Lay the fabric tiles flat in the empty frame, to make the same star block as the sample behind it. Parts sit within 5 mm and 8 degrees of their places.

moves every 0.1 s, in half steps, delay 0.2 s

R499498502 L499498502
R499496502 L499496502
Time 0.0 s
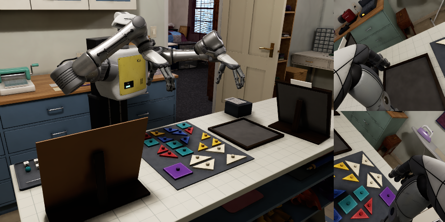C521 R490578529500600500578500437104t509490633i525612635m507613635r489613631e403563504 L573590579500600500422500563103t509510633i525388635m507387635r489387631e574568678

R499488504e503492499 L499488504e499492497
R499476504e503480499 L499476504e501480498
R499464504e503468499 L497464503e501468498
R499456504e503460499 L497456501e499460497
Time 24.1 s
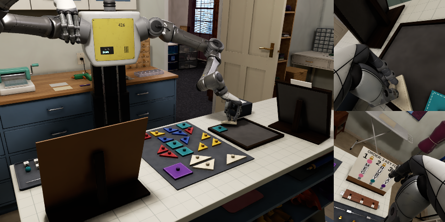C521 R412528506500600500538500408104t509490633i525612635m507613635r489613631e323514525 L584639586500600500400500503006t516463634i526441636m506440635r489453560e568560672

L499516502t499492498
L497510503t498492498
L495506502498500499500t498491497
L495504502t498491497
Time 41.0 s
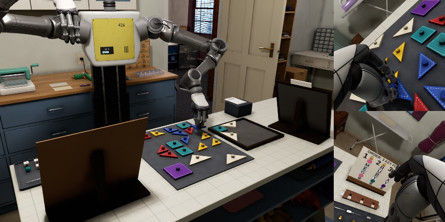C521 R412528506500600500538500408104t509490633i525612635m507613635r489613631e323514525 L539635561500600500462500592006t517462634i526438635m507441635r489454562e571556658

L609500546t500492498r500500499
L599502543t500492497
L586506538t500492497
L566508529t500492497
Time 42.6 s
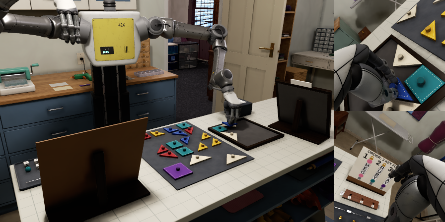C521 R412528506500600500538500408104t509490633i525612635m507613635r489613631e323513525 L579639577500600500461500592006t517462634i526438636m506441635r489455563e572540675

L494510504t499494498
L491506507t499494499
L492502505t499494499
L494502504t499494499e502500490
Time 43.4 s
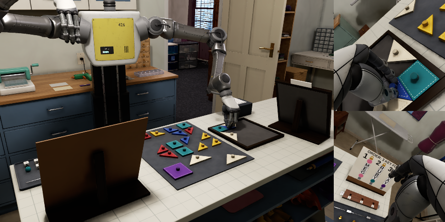C521 R412528506500600500538500408104t509490633i525612635m507613635r489613631e323513525 L578644577500600500459500591006t517462634i526438636m506440635r489455563e572544674

Lt499494498i499504499
Lt500498500i500502500m500501500r500500499
L497498501t500501500i500499500m500499500r500501501
hold
Lt500501500i500499500m500499500
Lt500501500i500499500m500499500
L497496501t499504500i500497500m500496500
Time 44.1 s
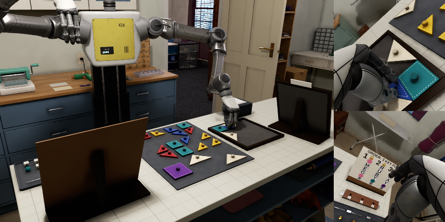C521 R412528506500600500538500408104t509490633i525612635m507613635r489613631e323514525 L578644577500600500459500591008t516463634i526437636m506439635r489455563e572544674

L497494501t499508500i500492500m500490500r500501502
L499488502i499493500m500490500r500501505
L499480502t499503500m500494500r500501506
L496472499r500501505
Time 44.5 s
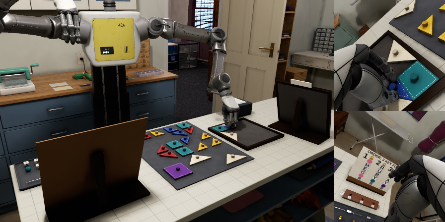C521 R412528506500600500538500408104t509490633i525612635m507613635r489613631e323514525 L578644578500600500459500591019t516468634i526432636m506433635r489456564e572544674

L484470490500504500500r500500503
L470474476500510500500r500500502
L449482458500516500500
L428488440500520500500
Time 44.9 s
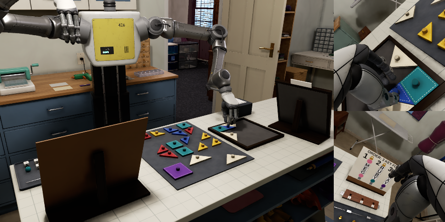C521 R412528506500600500538500408104t509490633i525612635m507613635r489613631e323514525 L576638576500600500461500592024t515469634i525429636m506429635r489457570e573540674

L413494423501524498500
L401496415500530500500
L396496413500530500500
L396496413500530500500e493528402
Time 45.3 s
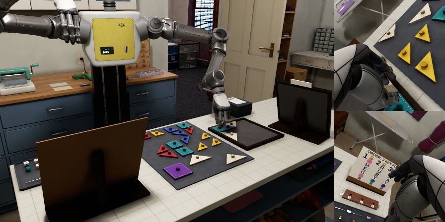C521 R412528506500600500538500408104t509490633i525612635m507613635r489613631e323514525 L560637561500600500477500597024t515469634i525429636m506429635r489457571e573544665

L398498413500530500500
L398496412500530500500
L398498412500530500500
L396498413499532502500
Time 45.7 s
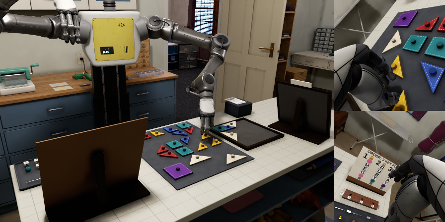C521 R412528506500600500538500408104t509490633i525612635m507613635r489613631e323513525 L537637542500600500500500600024t515469634i525429636m506429635r489457571e572551645

L398498413499530502500e461510386
L401500415498528499500e454504387
L411504423498526499500
L425510436497522501500
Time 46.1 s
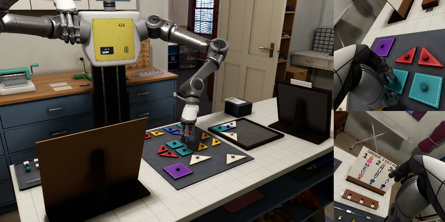C521 R412528506500600500538500408104t509490633i525612635m507613635r489613631e323513525 L515637522500600501523499597024t515469634i525429636m506429635r489457571e565555621

L449514458497516501500
L468512476500510500500
L486506491500504500500
hold
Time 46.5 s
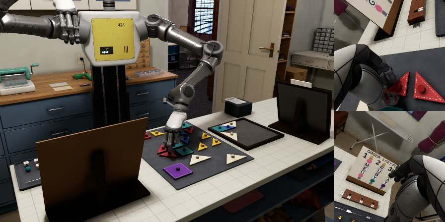C521 R411528506500600500538500408104t509490633i525612635m507613635r489613631e323513525 L501640510500600500538499593024t515469634i525429636m506429635r489457571e556556603

hold
hold
hold
hold
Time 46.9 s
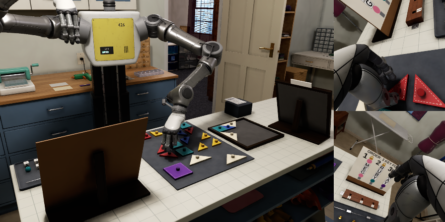C521 R411528506500600500538500408104t509490633i525612635m507613635r489613631e323513525 L500640509500600500539500592024t515469634i525429636m506429635r489457571e554556601

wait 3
L501512503t501496500i500505500m500504500
L501524503t501495500i500506500m500505500
L499522502t501495500i500506500m500505500
L499512502t501495500i500506500m500505500
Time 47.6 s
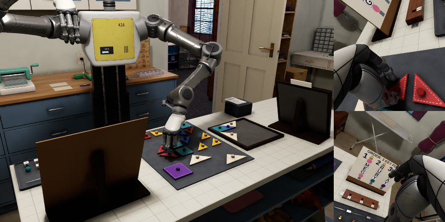C521 R411528506500600500538500408104t509490633i525612635m507613635r489613631e323513525 L500642509500600500538500592020t516468634i526431636m506431636r489457571e554557601

Lt501496500i500506500m500505500
Lt501496500i500506500m500505500
L501500503t500501500i500502500m500506500
L501502503i500501499m500506500
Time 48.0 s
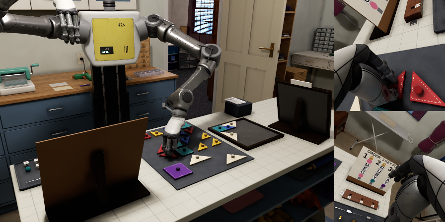C521 R411528506500600500538500408104t509490633i525612635m507613635r489613631e323513525 L500645509500600500538500592009t516463635i526438636m506437636r489457571e553559601

Lm500506500
Lt501492498i499506498m500500498
Lt502487497i499507498m500500498r500500497
L501498504t501488497i499507498m500502497
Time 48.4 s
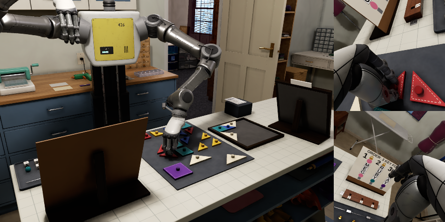C521 R411528506500600500538500408104t509490633i525612635m507613635r489613631e323513525 L500645508500600500538500592008t516465635i526439636m506443636r489457571e553560601

L499488504t501490497r500500497
L501474503t501491498i498508498r500500497
L513460511t501491498r500500497
L528458523
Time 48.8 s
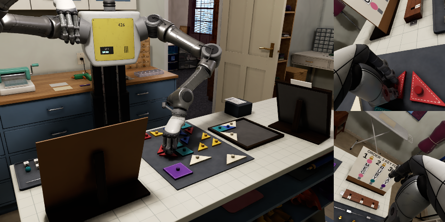C521 R412528506500600500538500408104t509490633i525612635m507613635r489613631e323513525 L500643509500600500539500592005t516462634i527439636m507442634r489456568e553559601

L549466539t501491497m500502500r500499497
L568476553e542460549
L585488565e544454559
L597496574t501490497m500501499r500499497
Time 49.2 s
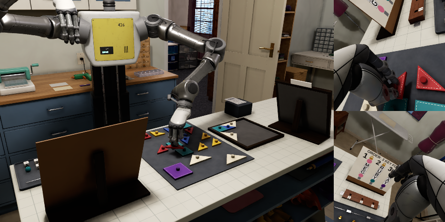C521 R411528506500600500538500408104t509490633i525612635m507613635r489613631e323513525 L508636515500600500538500592005t516462635i527439636m507443634r489456564e559552607

L601500578
L600500577
L600500577t501490497i498508497m500501500r500499499
L598498576
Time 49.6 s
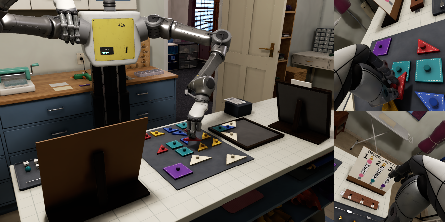C521 R412528506500600500538500408104t509490633i525612635m507613635r489613631e323513525 L529635530500600500538500592005t516462635i527440636m507443634r489455561e569543623

L598498574
L597500574
L593502572
L590502569e490412462
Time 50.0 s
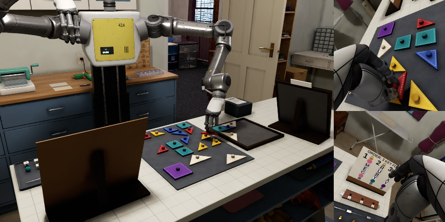C521 R412528506500600500538500408104t509490633i525612635m507613635r489613631e323514525 L551635546500600500539500592005t516462635i527440636m507443635r489454560e574532636

L584502563e488432462
L573504557e495472485
L554512545e500502500
L533514531e501512503
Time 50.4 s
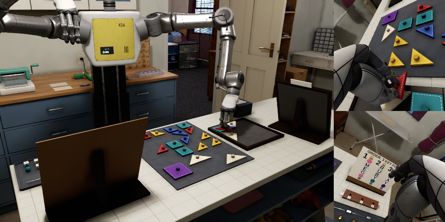C521 R412528506500600500538500408104t509490633i525612635m507613635r489613631e323513525 L570636560500600499538501592005t516462635i527440636m507443635r489454560e573516635

L515508516
hold
Lt501490497i497509497
hold
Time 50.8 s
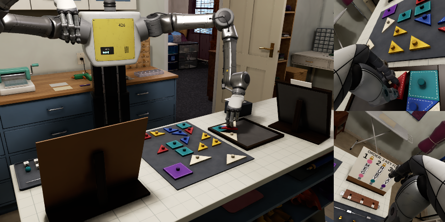C521 R412527506500600500538500408104t509490633i525612635m507613635r489613631e323514525 L577638566500600500538500592005t516462635i527440636m507443635r489454560e573517636

hold
hold
hold
L496498501t501490497m500500501
Lt501490497m500500501
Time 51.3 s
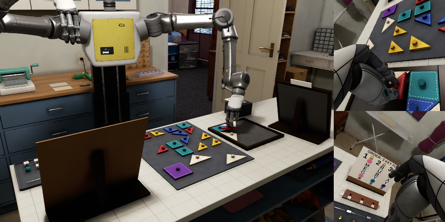C521 R412528506500600500538500408104t509490633i525612635m507613635r489613631e323514525 L577638566500600500538500592005t516462635i526440636m507443635r489454560e573517636

Lt501490497m500500499
Lt500490497m500500499
Lt500490497
L497498501500498500500t500490497
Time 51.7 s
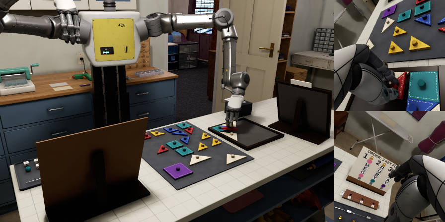C521 R412528506500600500538500408104t509490633i525612635m507613635r489613631e323514525 L577638566500600500538500592005t516462635i526440636m507443635r489454560e573517636

L496502499500494500500t500490497
L496508499498494499500t500490497
L496514501498496499500t500490497
L497516501t500490497
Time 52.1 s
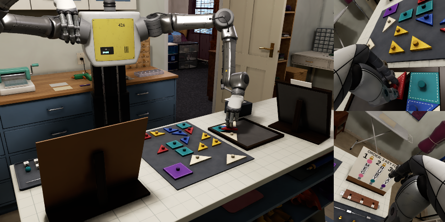C521 R412528506500600500538500408104t509490633i525612635m507613635r489613631e323514525 L577639565500600500536500593005t516462635i526439636m507442634r489454560e574517637

L498516499t500490497
L496514501t500490497
L491508501t500490497
L490504503t500490497
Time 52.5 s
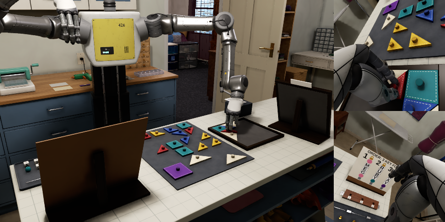C521 R412528506500600500538500408104t509490633i525612635m507613635r489613631e323514525 L576643565500600500535500594005t516462635i526439636m507442634r489454560e574521638

L493502502t500490497i498509497
L496502501t500490497
Lt500490497
Lt500490497
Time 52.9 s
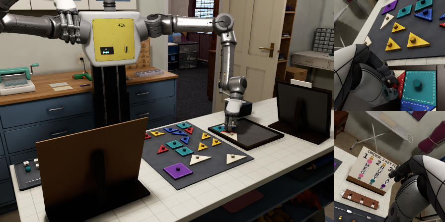C521 R412528506500600500538500408104t509490633i525612635m507613635r489613631e323514525 L575644565500600500535500594005t516462635i526440636m507442634r489454560e574523639

Lt500490497
Lt500490497
L497500503t500490497
L497498503500502500500t500490497
L497498503500504500500t500490497i498508497
Lt500490497
L497500501500502500500t500490497
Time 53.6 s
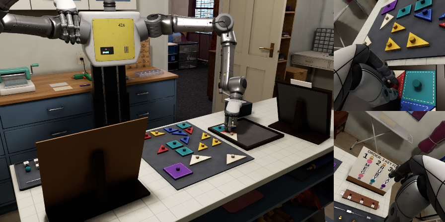C521 R412528506500600500538500408104t509490633i525612635m507613635r489613631e323514525 L575644565500600500535501594005t516463635i526440636m507443634r489454560e574523639

L497502503t500490497
Lt500490497
Lt500490497
L497502501t500490497
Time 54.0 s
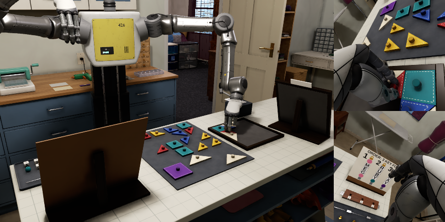C521 R412528506500600500538500408104t509490633i525612635m507613635r489613631e323514525 L575644565500600499537501593005t516463635i526440636m507443634r489454560e574523637

Lt500490497
Lt500489497
Lt500494498i499505498
L497500503t500499500i500501500
L497498503t500501500i500499500
Lm500499500
L497498501t500501500i500499500m500498500
Lt500501500i500499500m500497500
L497496501t499504500i499495500m500495500
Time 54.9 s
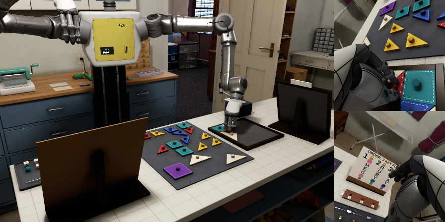C521 R412528506500600500538500408104t509490633i525612635m507613635r489613631e323514525 L575644565500600500537501593007t516464635i526439636m507442634r489454560e574523638

L499492502t499506499i500489499m500489500r500502504
L499486502i499491499m500490501r500501506
L497478501t500502500r500501506
L494472498500502500500i500499500r500501506
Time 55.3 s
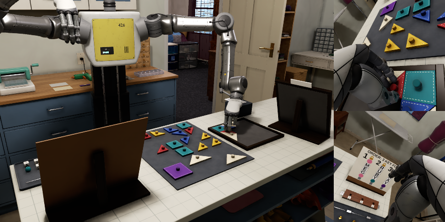C521 R412528506500600500538500408104t509490633i525612635m507613635r489613631e323514525 L575643565500600500537500593020t515469634i526432636m507434634r489455562e574522638

L488474491500508500500t500499500r500501505
L479480482500516500500i500501500r500501504e493488466
L467486467500526500500e491496456
L456490456500534500500e487504442
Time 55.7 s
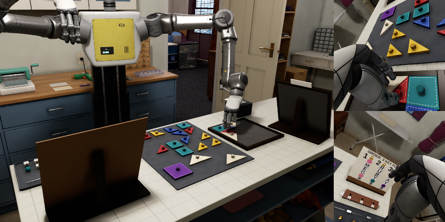C521 R412527506500600500538500408104t509490633i525612635m507613635r489613631e323514525 L573638564500600499541501591024t515470634i526429635m507430635r489456570e574518637

L449492447500540500500e482510427
L444494443500546500500e476514419
L440496442500546500500e475524423
L440498442500546500500e472528426
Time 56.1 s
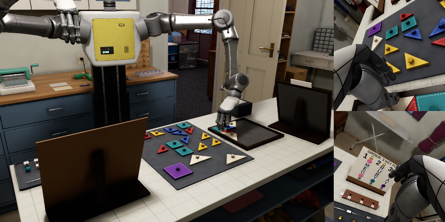C521 R412528506500600500538500408104t509490633i525612635m507613635r489613631e323513525 L564637553500600499564500577023t515469634i525429635m507430635r489457571e571518626

L442500443500546500500e469536427
L441500440500546500500e465544427
L440502442500546500500e462550431
L444506443500544500500e458556435
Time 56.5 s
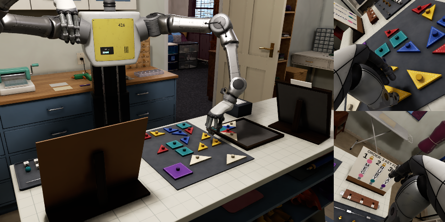C521 R412528506500600500538500408104t509490633i525612635m507613635r489613631e323513525 L552637540500600500587500550023t515469634i525429635m507430635r489457571e565523611

L451510452500538500500e457558442
L463512463500530500500e462560452
L475510476499520502500e469548467
L483508487499510502500e478532479
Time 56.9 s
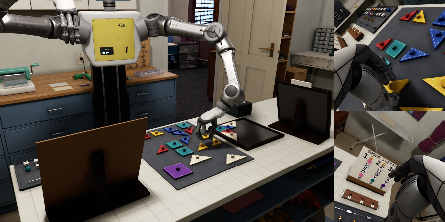C521 R412528506500600500538500408104t509490633i525612635m507613635r489613631e323514525 L540639528500600500598500520023t515469634i525429635m507430635r489457571e557533597

L492502497500504500500e487518489
hold
L499498502
hold
